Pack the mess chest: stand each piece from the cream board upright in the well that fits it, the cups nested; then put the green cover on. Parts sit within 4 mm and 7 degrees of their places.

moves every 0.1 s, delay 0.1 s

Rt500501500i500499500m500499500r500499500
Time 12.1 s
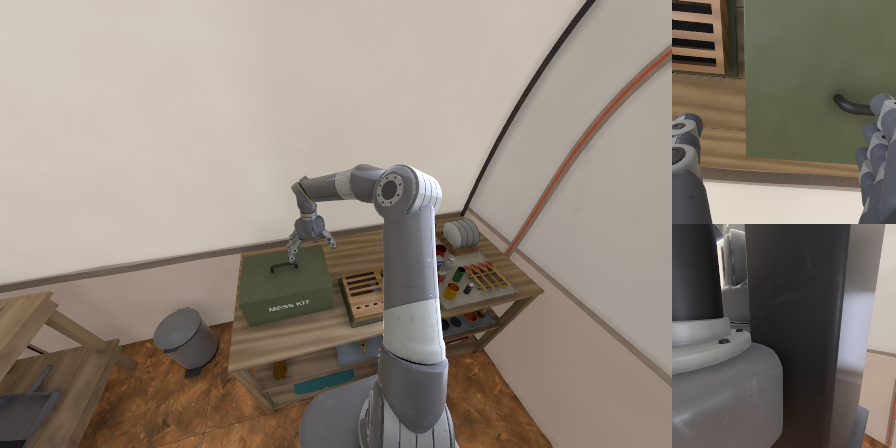C540 R475668411500600500404500472152t500408676i530590678m500590678r470590678e534559343

R507500495t500509500i500491500m500491500r500491500
R518500488500501500500t500512500i500488500m500488500r500488500
R530499480500503500500t500511499i500489499m500489499r500489499
R538499473500503500500t500508499i500490499m500490499r500490499
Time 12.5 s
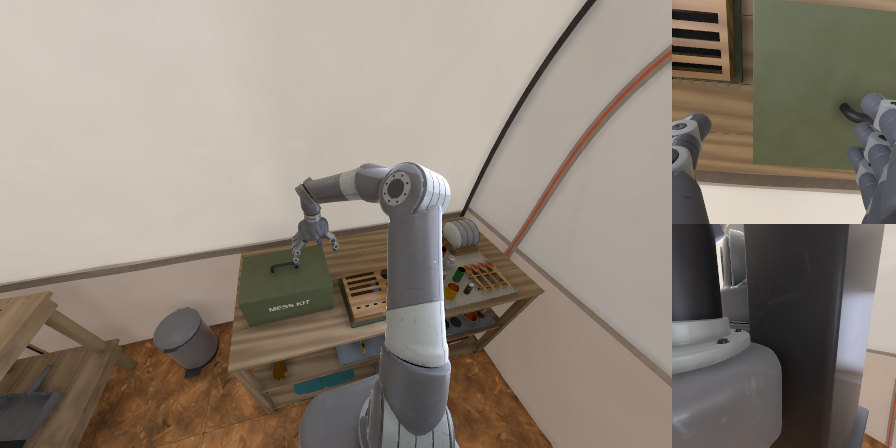C540 R480668408500600500404500473139t500417677i530580679m500580679r470580679e536557341

R541500468500503500500t500507500i500489500m500489500r500489500
R541501467500503500500t500506500i500488500m500488500r500488500
R540503466499504500500t500507500i500488500m500488500r500488500
R539505466499504500500t500507499i500488500m500488500r500488500
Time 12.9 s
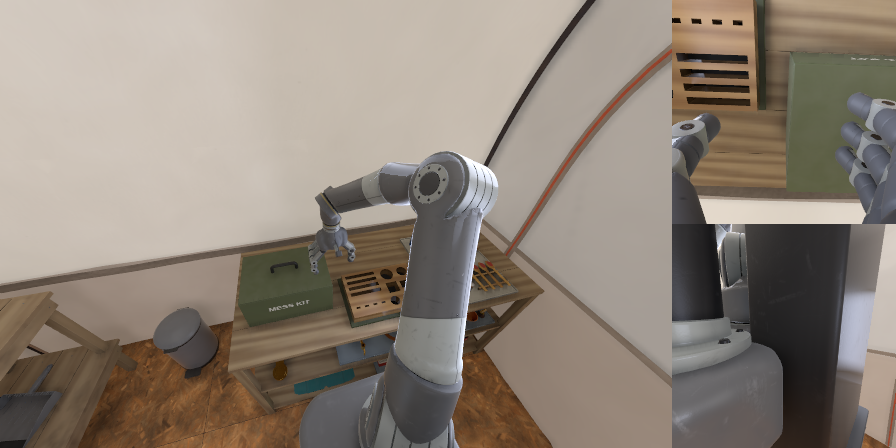C540 R498669394500600501402500478117t500426676i530566678m500566678r470566678e545546328

R538508465499504500500t500508499i500488500m500488500r500488500e514485472
R537512465499504500500t500509499i500488500m500488500r500488500e513488474
R535518467499504500500t500510500i500488500m500488500r500488500e510492480
R531525469499504500500t500510500i500488500m500488500r500488500e508496488
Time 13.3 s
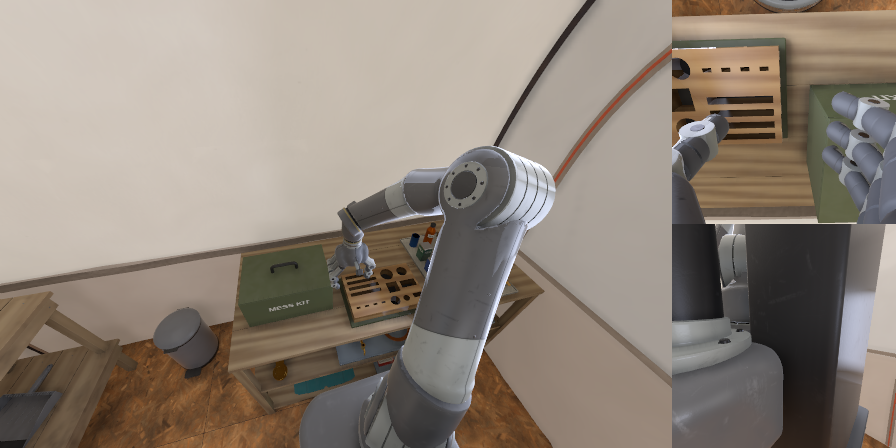C540 R514673379499600500401499484094t500435676i530551678m500552678r470552678e551539316

R528532473500503499500t500511500i500488500m500488500r500488500e509502499
R524538478500503499500t500511500i500488500m500488500r500488500e509508510
R518536484499503500500t500511500i500495500m500495500r500495500
R512528491t500512500i500496500m500496500r500496500
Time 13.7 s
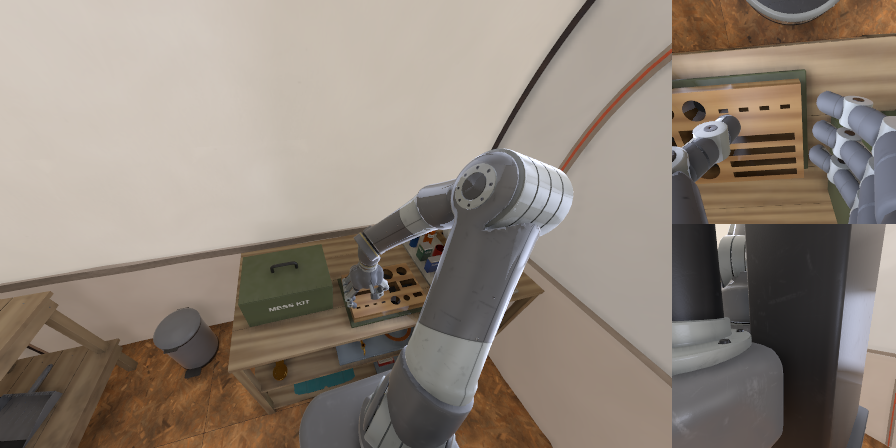C540 R525686369500600500401500489071t500445676i530539678m500539678r470539678e556540315

R507517496500501499500t500512500i500498500m500498500r500498500
Rt500512500
Rt500503500i500497500m500497500r500497500
Rt500508498i500494499m500494499r500494499
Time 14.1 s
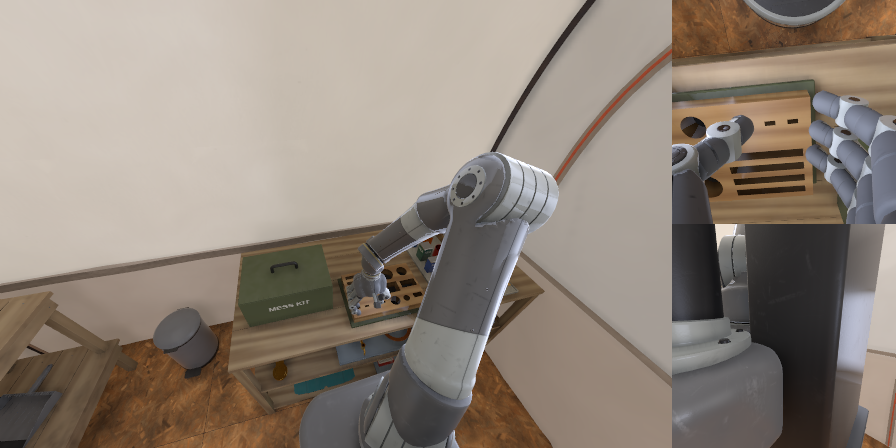C540 R529694366500600500400500490053t500459676i530535678m500535678r470535678e557543319

Rt500502500i500499500m500499500r500499500
Rt500508498i500497499m500497499r500497499
R500499500t500501501i500503501m500503501r500503501
R500495500i500503500m500503500r500503500e501495500
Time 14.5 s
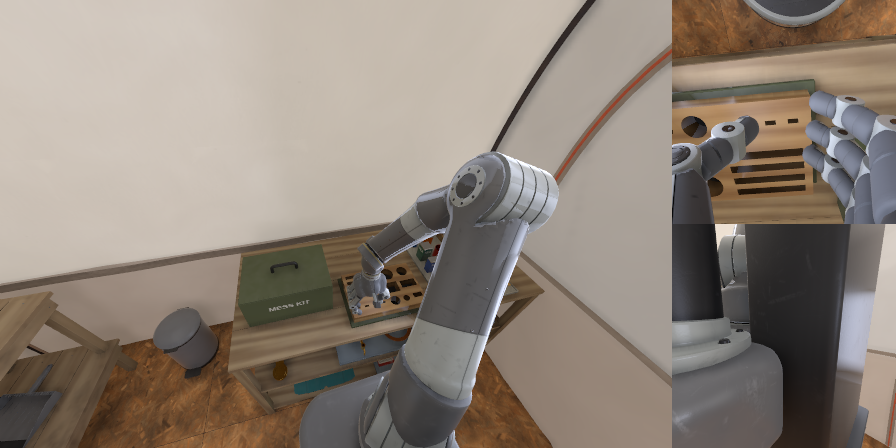C540 R529694367500600500400500490044t500464675i530532678m500532678r470532678e557543319

R500489500e501489500
R500487500i500501500m500501500r500501500e500486501
R500490500e500489501
Re500496500
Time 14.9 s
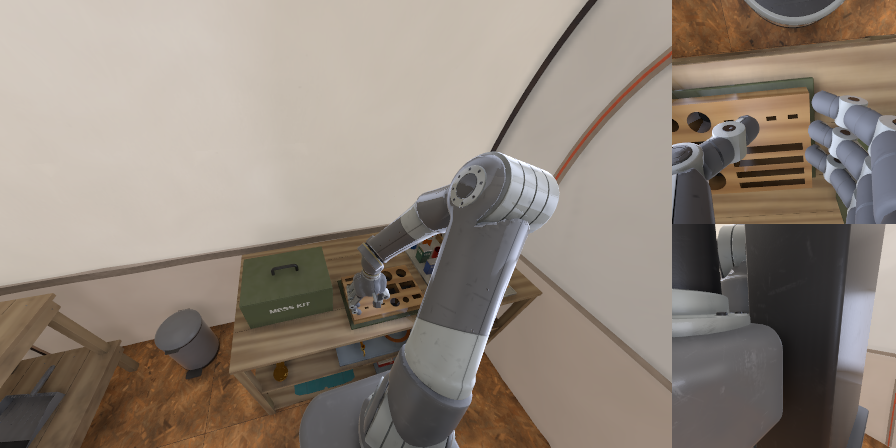C540 R529694367500600500400500490048t500463676i530535678m500535678r470535678e557544319

hold
hold
hold
hold
B500500499
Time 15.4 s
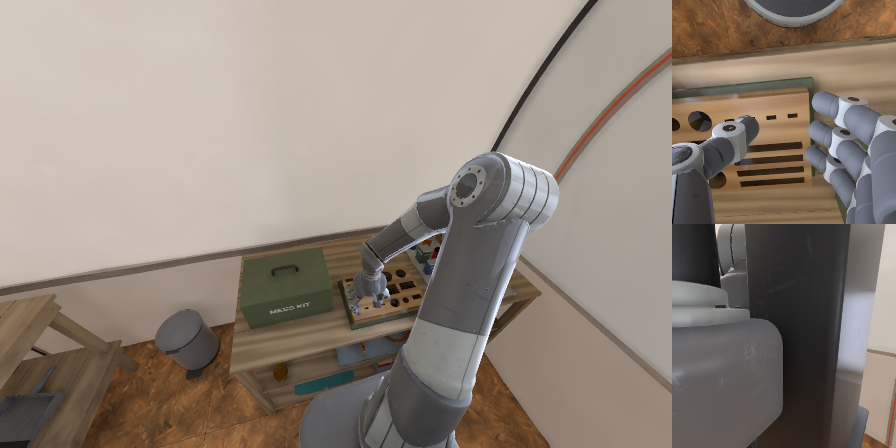C540 R529694367500600500400500490048t500463676i530535678m500535678r470535678e557543319

B500500495
B500500488
B500500481
B500500475
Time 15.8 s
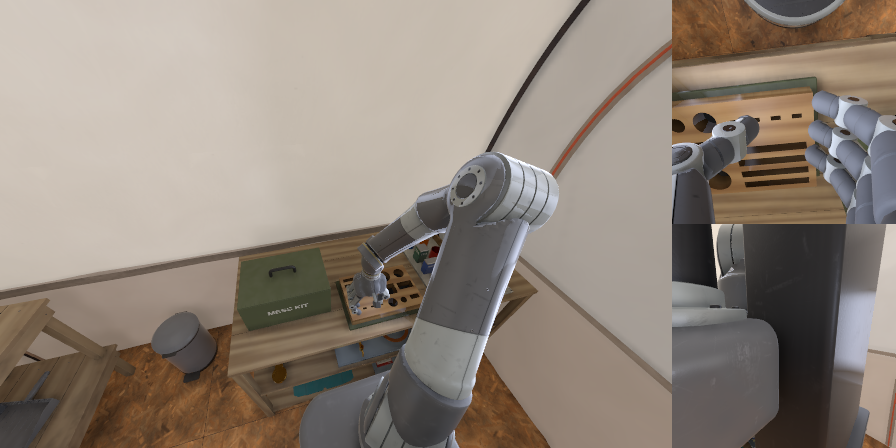C540 R529694367500600500400500490048t500463676i530535678m500535678r470535678e557543319

B500500469
R501500500 B500500462
B500500457
B500500451
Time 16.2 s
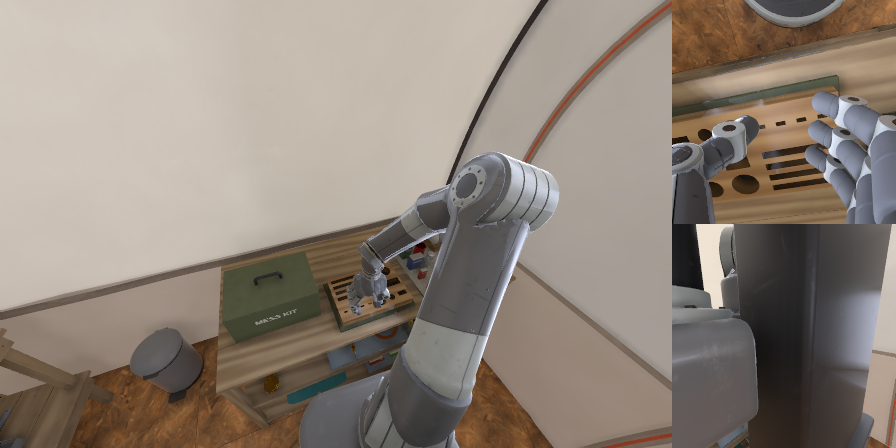C540 R529694367500600500400500490048t500463676i530535678m500535678r470535678e556543319

B500500446
B500500442
B500500437
B500500433
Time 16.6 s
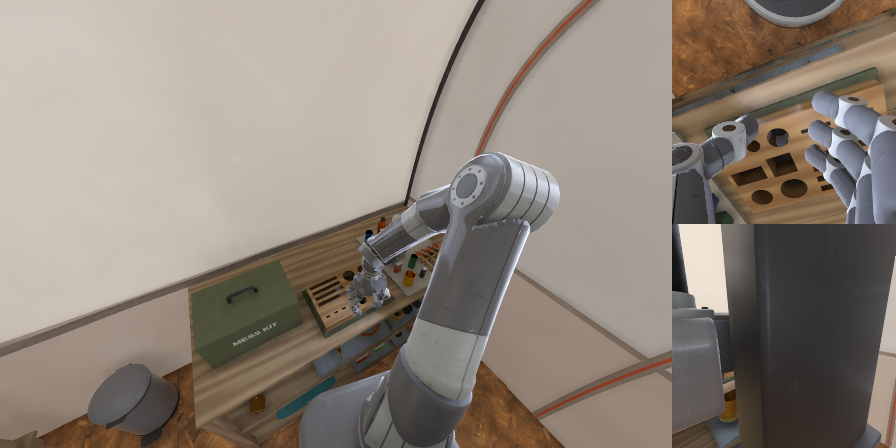C540 R529694367500600500400500490048t500463676i530535678m500535678r470535678e555543319

B500500429
R501500500 B500500426
B500500422
B500500420
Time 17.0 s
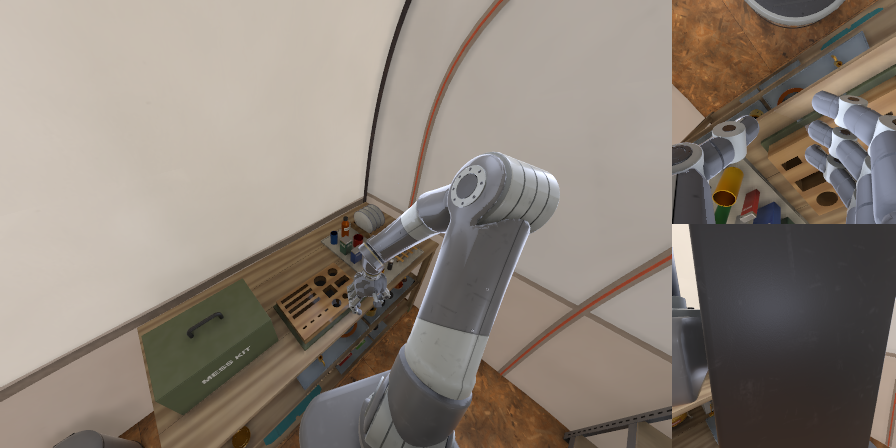C540 R529694367500600500400500490048t500463676i530535678m500535678r470535678e555543319

B500500419
B500500418
B500500417
R500500500500501500500 B500500416
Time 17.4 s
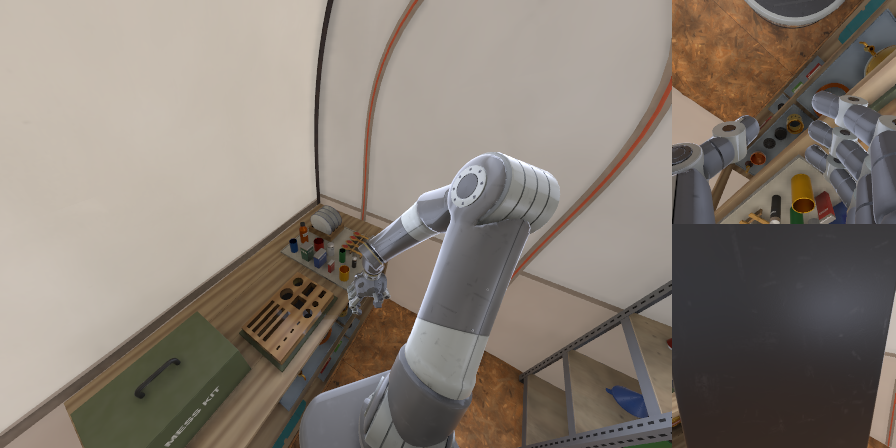C540 R529694367500600500400500490048t500463676i530535678m500535678r470535678e555543319

B500500415
B500500416
B500500418
B500500420
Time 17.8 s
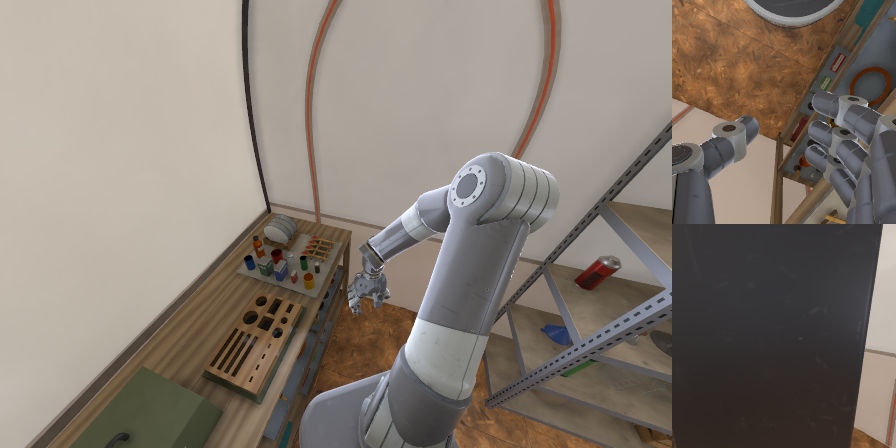C540 R529694367500600500400500491048t500463676i530535678m500535678r470535678e555543319

B500500422
B500500425
B500500429
B500500432
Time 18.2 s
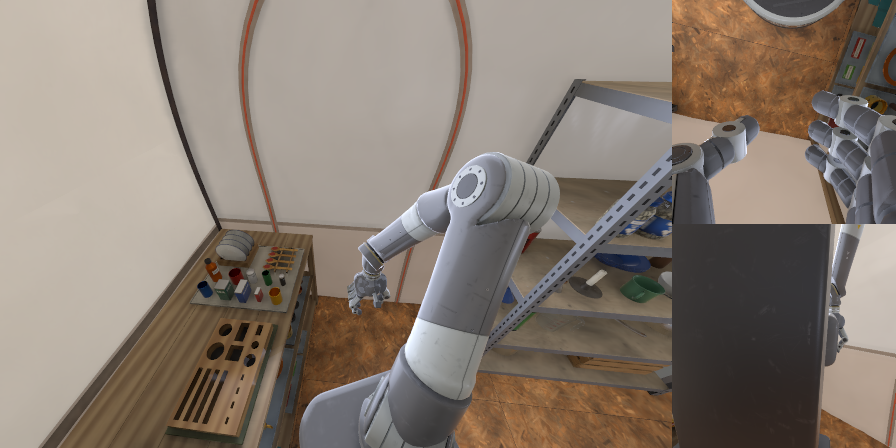C540 R529694367500600500400500491048t500463676i530535678m500535678r470535678e555543319

B500500435
B500500440
B500500445
B500500450
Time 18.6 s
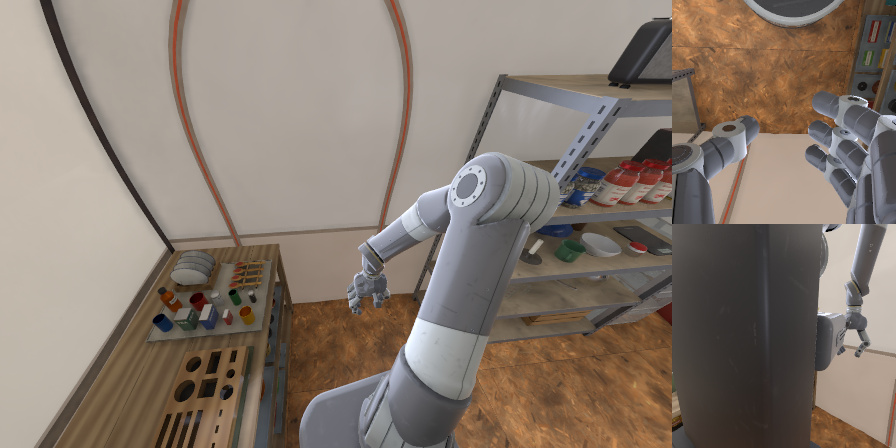C540 R529694367500600500400500491048t500463676i530535678m500535678r470535678e557543319

R499500500 B500500455
B500500461
B500500468
R500499499500499500500 B500500474
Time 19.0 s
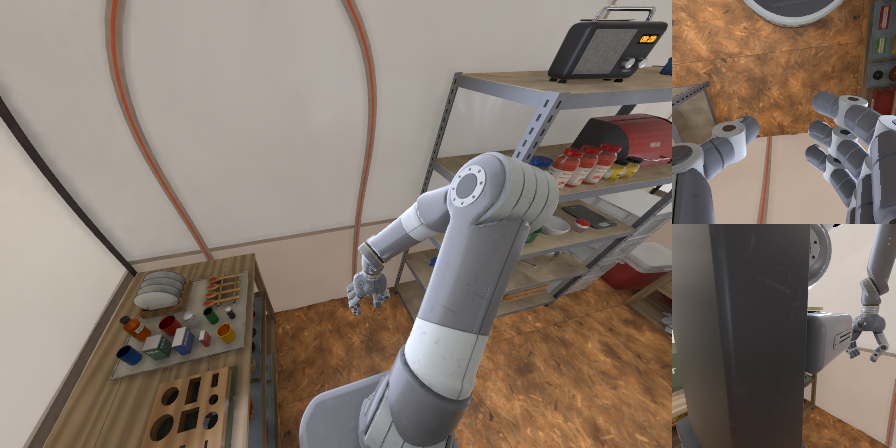C540 R529694367500600500400500491048t500463676i530535678m500535678r470535678e556543319

B500500480
R499500500 B500500486
B500500493
B502500498
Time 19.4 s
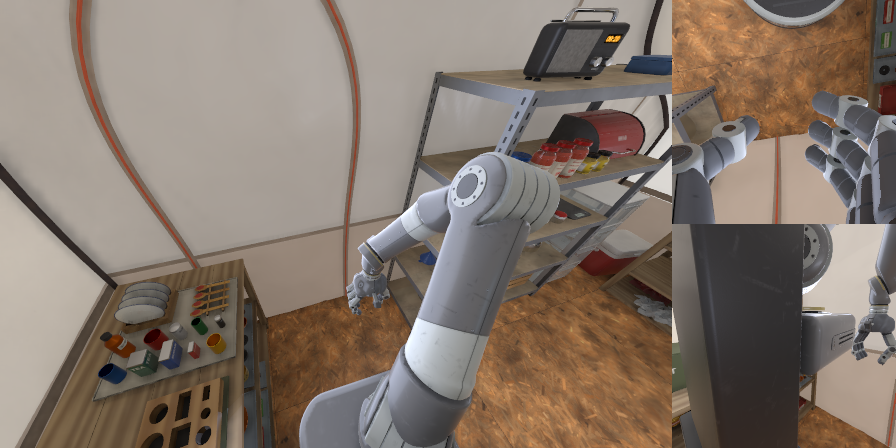C540 R529694367500600500400500490048t500463676i530535678m500535678r470535678e557543319

B508500500
B517500500
B526500500
B535500500
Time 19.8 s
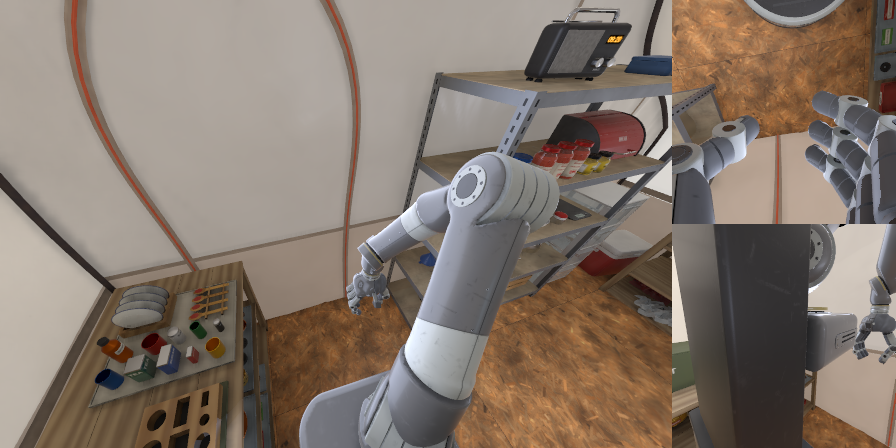C540 R529694367500600500400500490048t500463676i530535678m500535678r470535678e557543318

B543500500
B550500500
B555500500
B560500500
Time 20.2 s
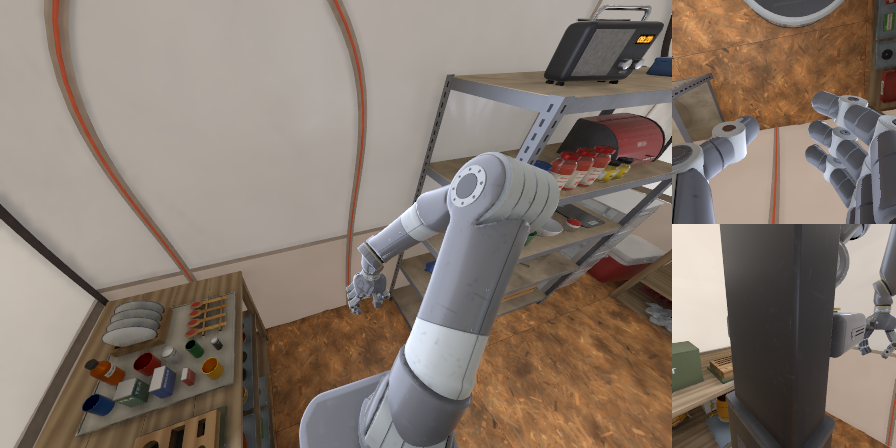C540 R529694367500600500400500490048t500463676i530535678m500535678r470535678e557543319

B564500500
B567500500
B569500500
B569500499
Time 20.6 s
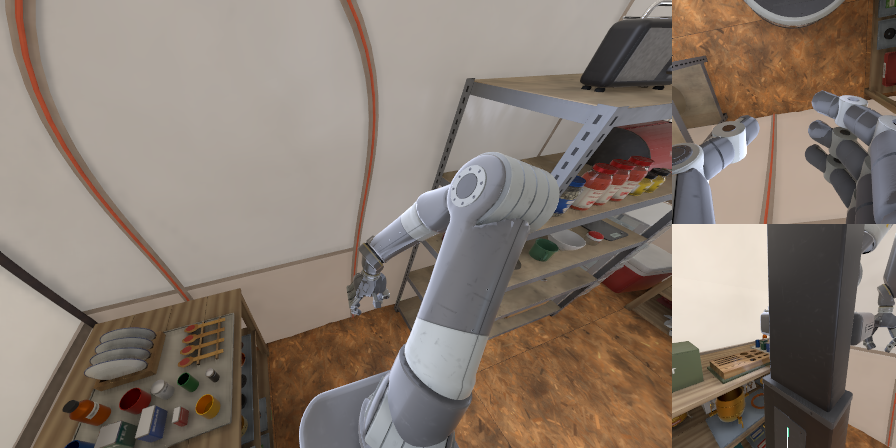C540 R529694367500600500400500490048t500463676i530535678m500535678r470535678e558543315

B568500499
B566500499
B563500500
B558500500
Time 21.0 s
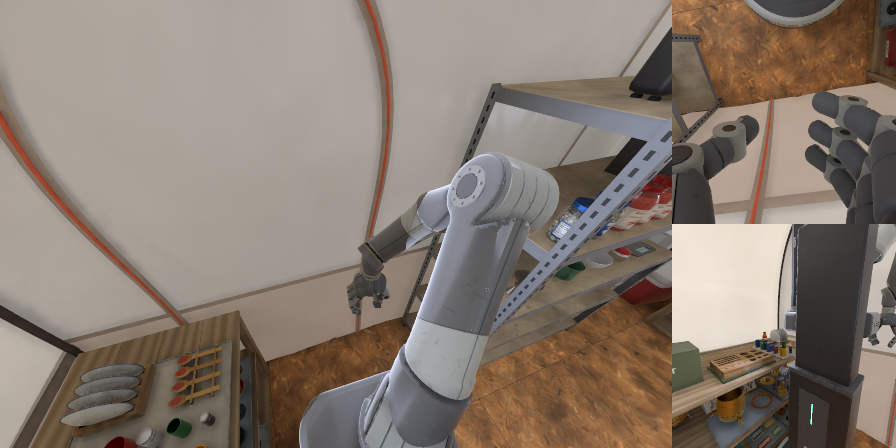C540 R529694367500600500400500490048t500463676i530535678m500535678r470535678e558543315

B553500500
B546500500
B539500500
B531500500
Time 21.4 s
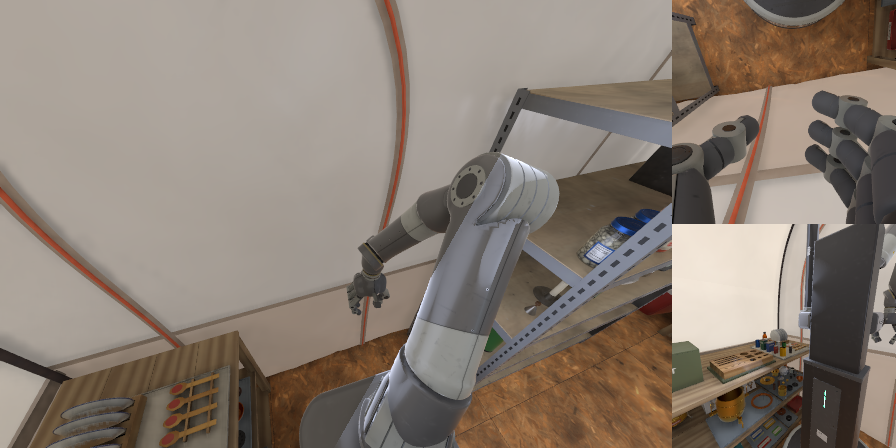C540 R529694366500600499400500490048t500463676i530535678m500535678r470535678e558543316

B523500499
B514500499
B505500500
B500500504
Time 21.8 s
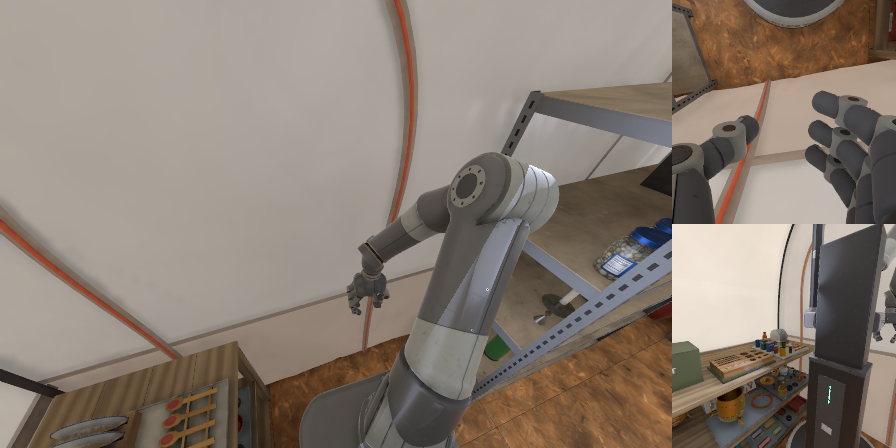C540 R529694366500600499400500490048t500463676i530535678m500535678r470535678e557543318

B500500510
B501500517
B502500523
R499500500 B502500528
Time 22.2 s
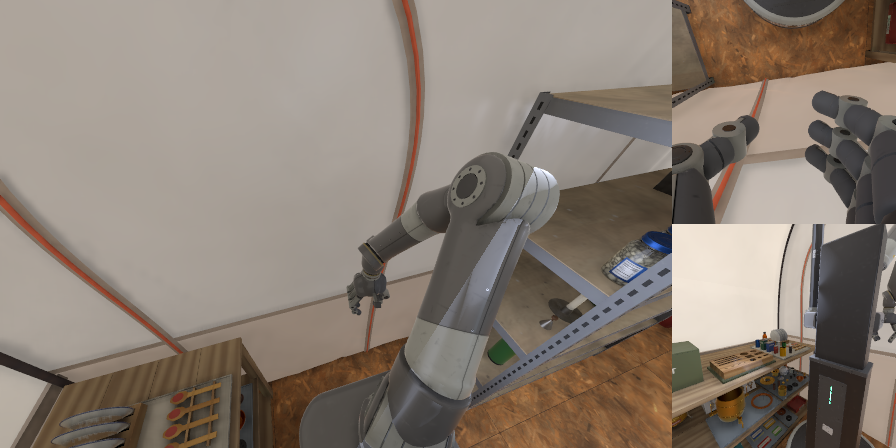C540 R529694366500600500400500490048t500463676i530535678m500535678r470535678e557543318

B502500534
B502500540
B503500546
B503500551
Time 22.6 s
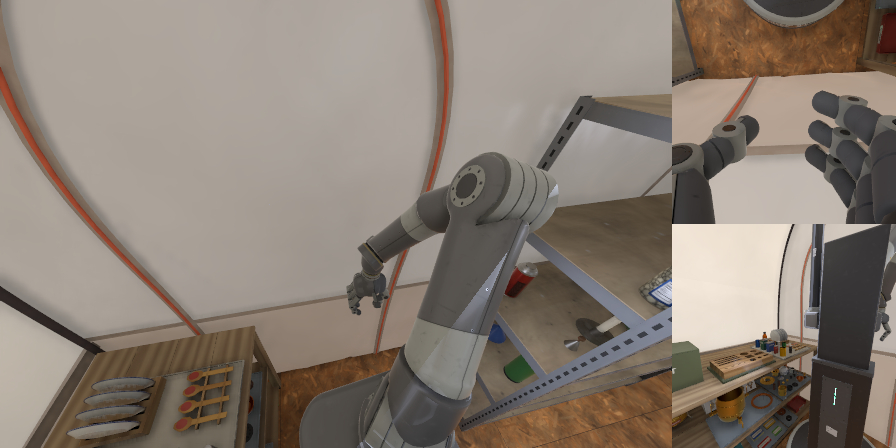C540 R529694367500600500400500490048t500463676i530535678m500535678r470535678e558543318

B504500555
B504500560
R499500500 B504500564
B504500568
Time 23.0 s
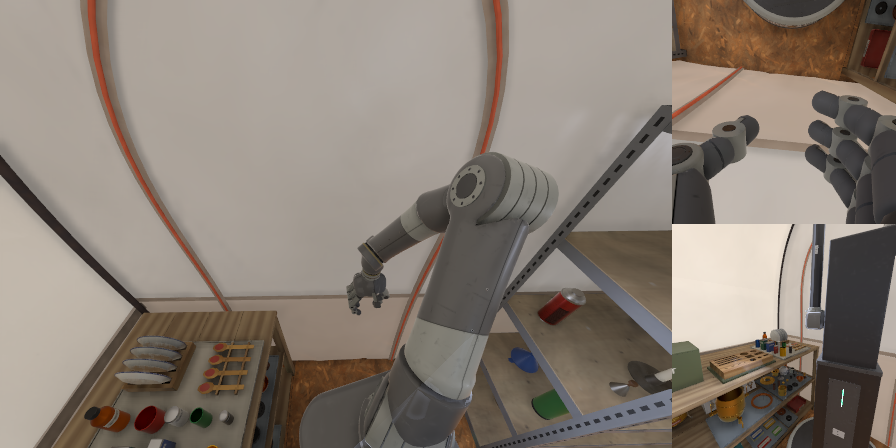C540 R528694367500600500400500490048t500463676i530535678m500535678r470535678e558543318

B505500572
B505500576
B505500578
B506500580
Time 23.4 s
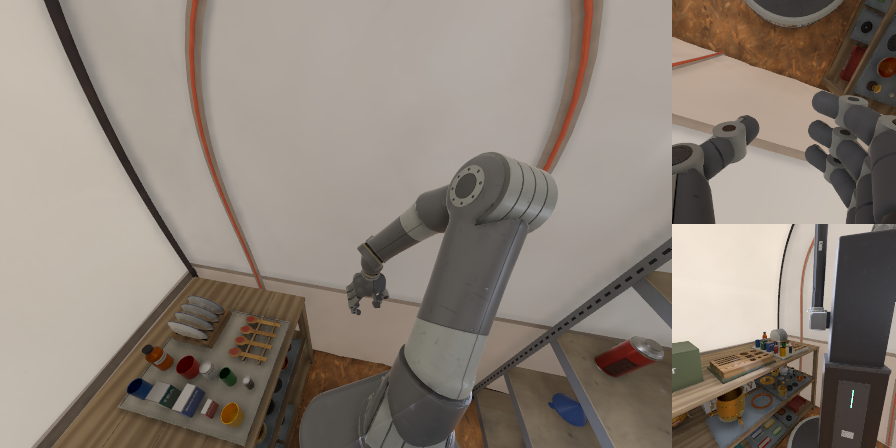C540 R528694366500600500400500490048t500463676i530535678m500535678r470535678e559543318

B506500582
B506500583
B505500584
B505500585
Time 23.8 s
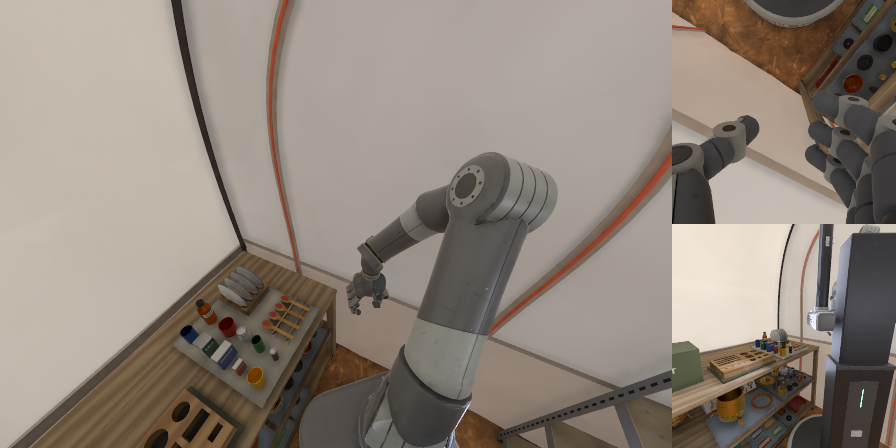C540 R528694366500600500400500490048t500463676i530535678m500535678r470535678e557543319

B506500585
B506500584
B506500583
B505500582
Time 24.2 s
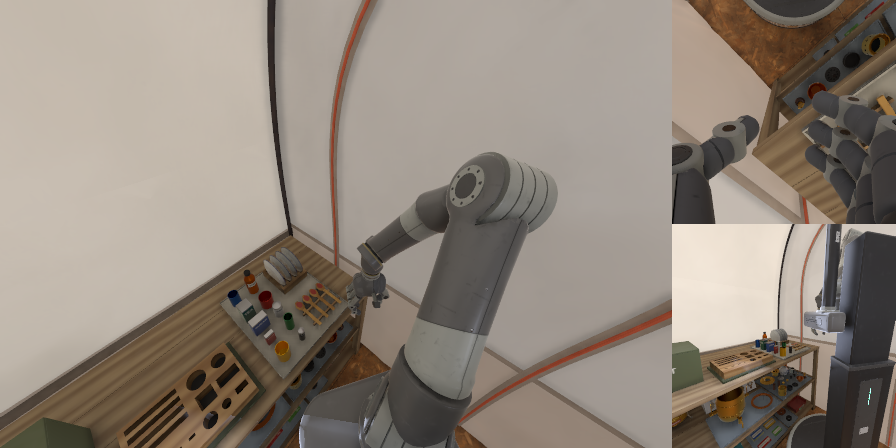C540 R528694366500600500400500490048t500463676i530535678m500535678r470535678e559543318

B505500580
B505500577
B506500574
B505500571
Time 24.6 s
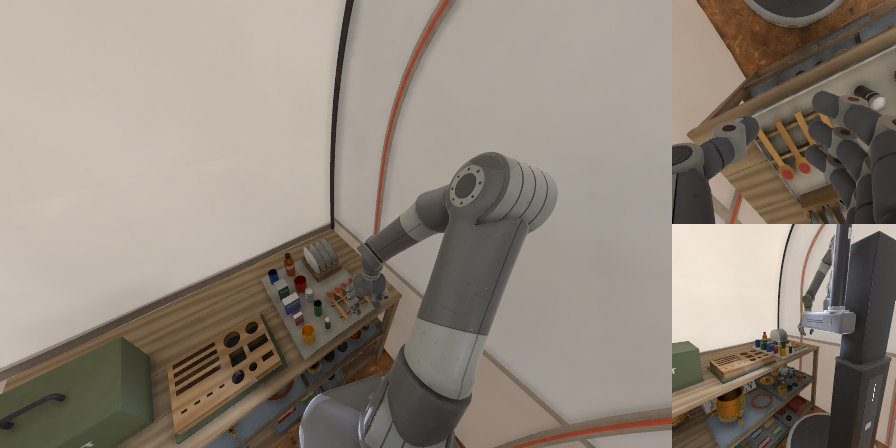C540 R528694367500600500400500490048t500463676i530535678m500535678r470535678e558543318

B505500568
B504500563
B504500559
B504500553
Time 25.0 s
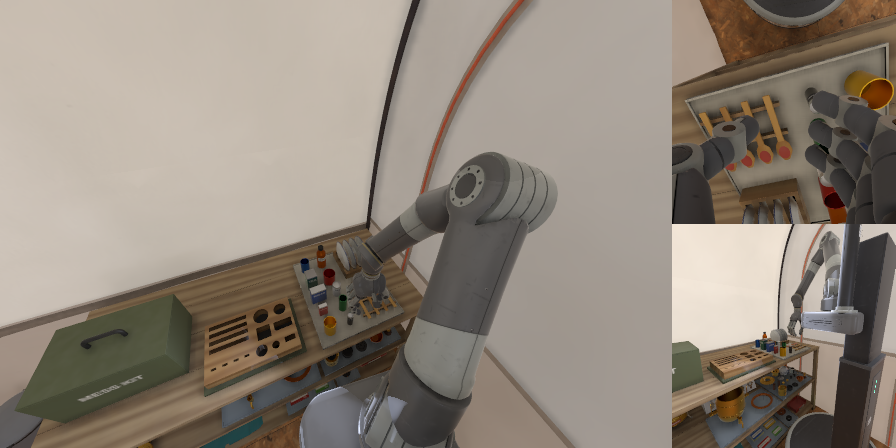C540 R528694367500600500400500490048t500463676i530535678m500535678r470535678e558543318

B504500548
B503500543
B502500538
B502500531
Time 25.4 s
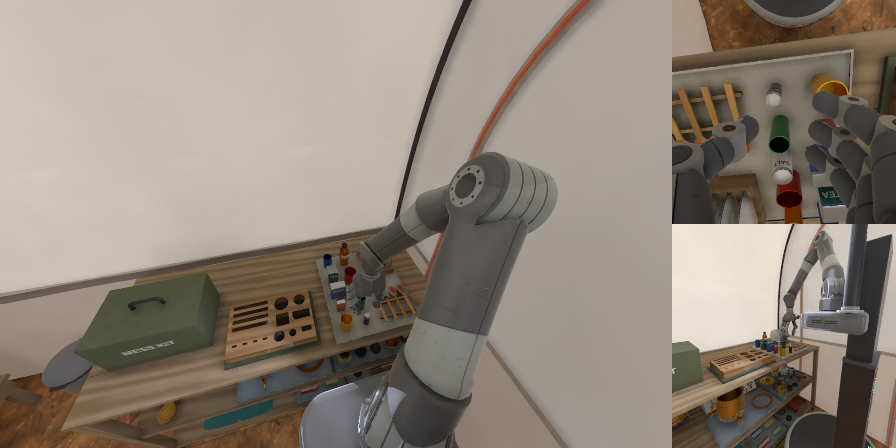C540 R528694367500600500400500490048t500463676i530535678m500535678r470535678e558543319

R501500500 B502500525
R501500500 B502500519
B501500514
R501499500 B501500507
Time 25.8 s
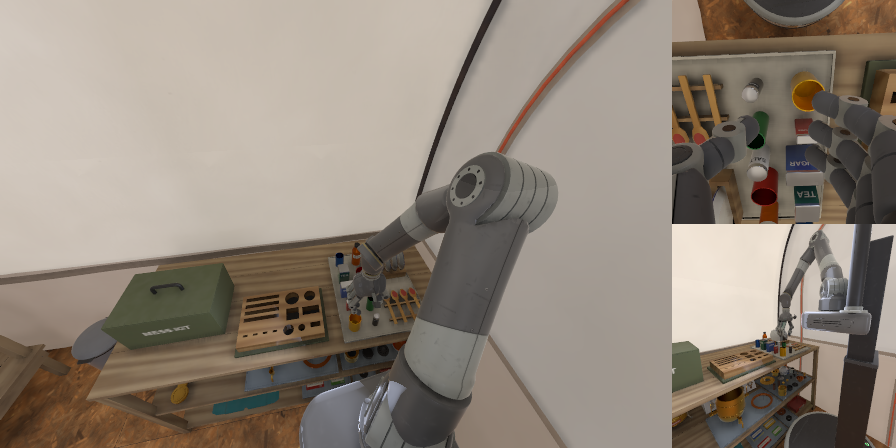C540 R529694366500600500400500490048t500463676i530535678m500535678r470535678e557543319

hold
hold
hold
hold
R497491505
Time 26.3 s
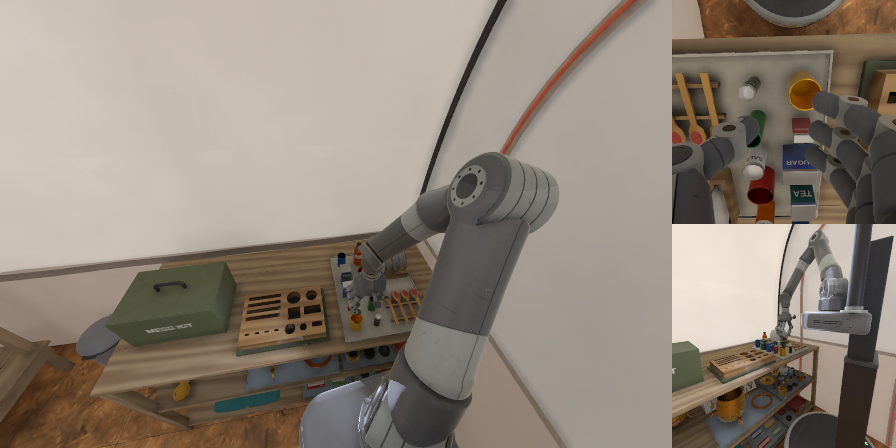C540 R529694367500600500400500490048t500463676i530535678m500535678r470535678e557543319

R492483512500499500500
R484486524500498500500
R479496534500497500500
R479515533
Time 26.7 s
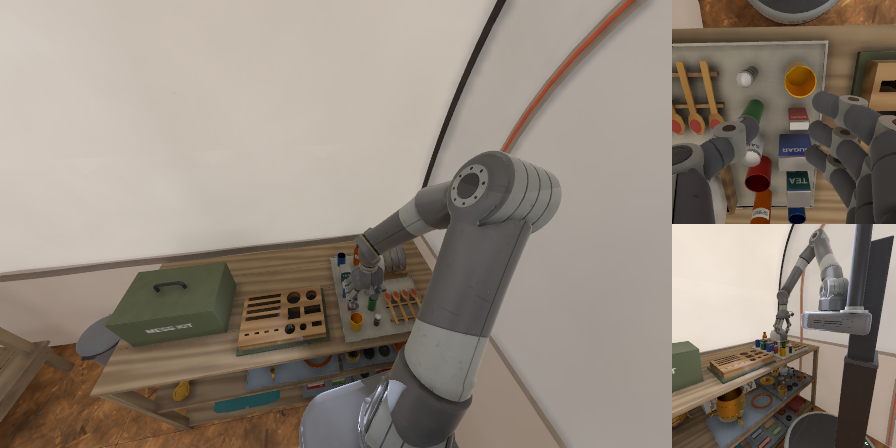C540 R525689373500600500401500489048t500463676i530535678m500535678r470535678e556543319

R484532526500498500500
R489541516
R494543508
R498535502
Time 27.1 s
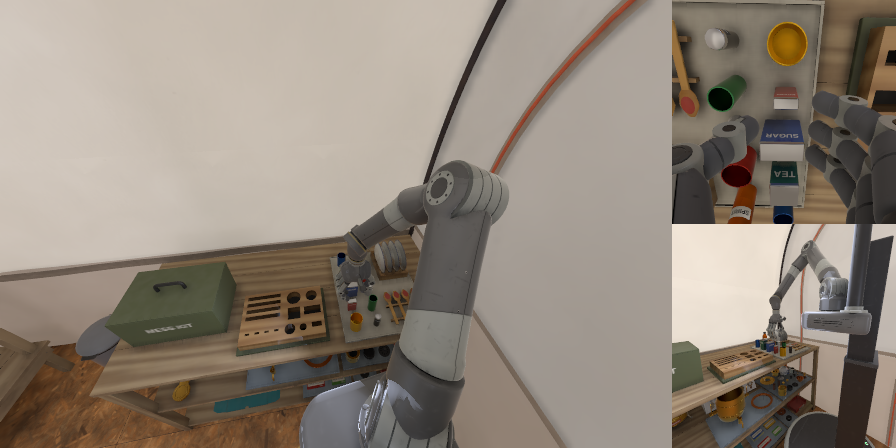C540 R518700384500600499401500486048t500463676i530535678m500535678r470535678e553554334

R500524500
R500512500
hold
hold
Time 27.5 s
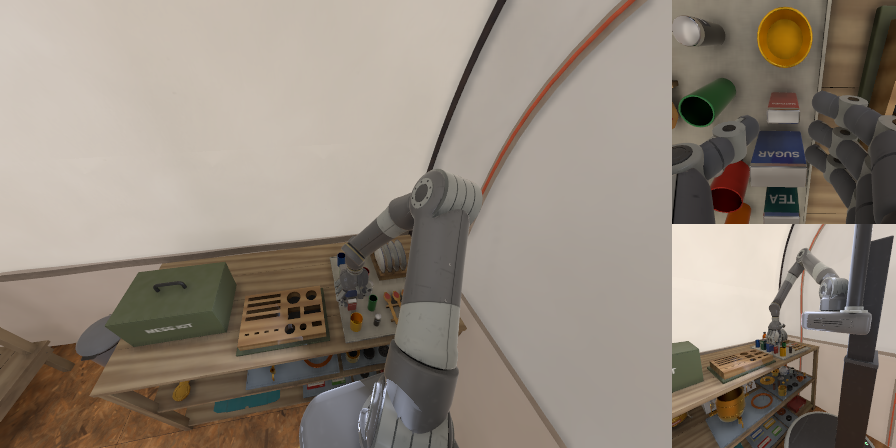C540 R517712385500600499401500486048t500463676i530535678m500535678r470535678e551560342

hold
R501509499500498500500
R501518499501497500500
R500521500
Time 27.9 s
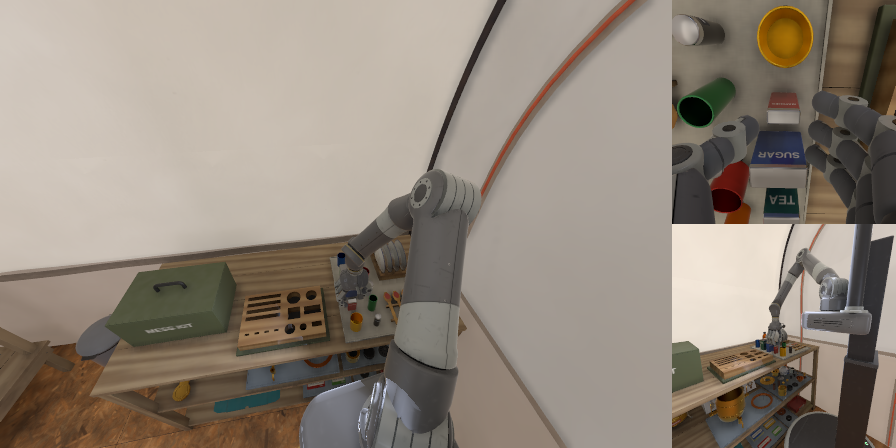C540 R517713385500600500401500485048t500463676i530535678m500535678r470535678e551561342

R500518500t500504500i500496500m500496500r500496500
R500511500t500512500i500488500m500488500r500488500
R500505500t500503499i500499500m500499500r500499500
Rt500502500i500498500m500498500r500498500
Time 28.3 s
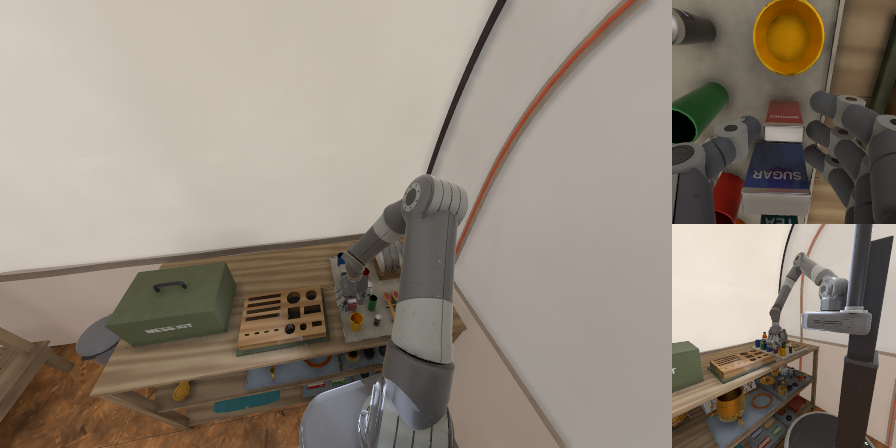C540 R517721384500600501401500483040t500467676i530530678m500530678r470530678e549566346

Rt500501500i500499500m500499500r500499500
Rt500506499i500495499m500495499r500495499
Rt500511498i500494499m500494499r500494499
Rt500512496i500494498m500493498r500494498
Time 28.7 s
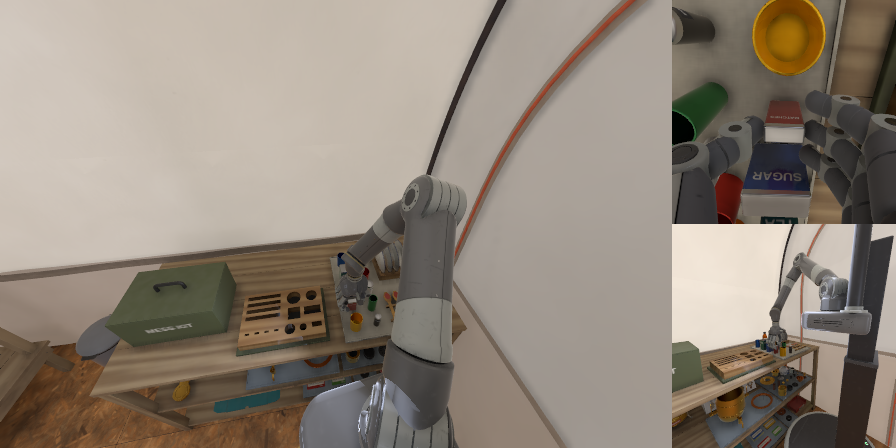C540 R517721384500600501401500483036t500470676i530527678m500529678r470527678e549566347

Rt500510497i500496499m500492498r500496499
R500498499t500509497i500496499m500489497r500496499
R499486499t500508498i500498500m500488497r500498500e508493493
R497473498e508484485
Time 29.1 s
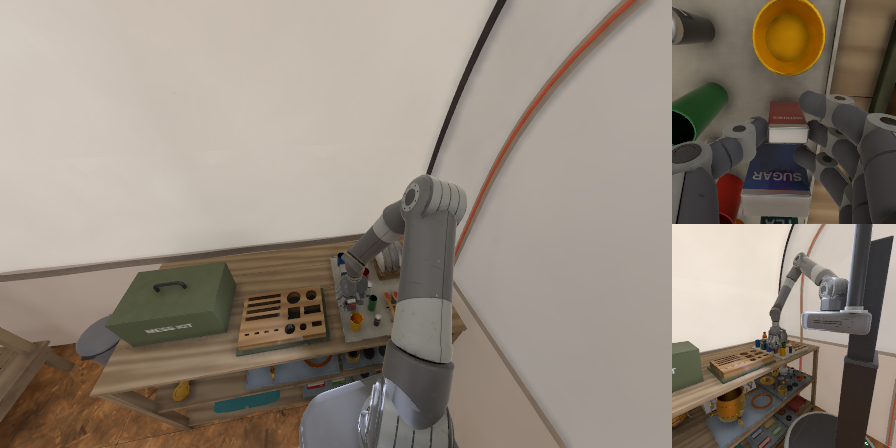C540 R517721384500600501401500484033t500474675i530521676m500530678r470521676e549566346

R488464493500500499500i500499500r500499500
R476462486500500498500
R464470480500499497500
R457482475500499496500
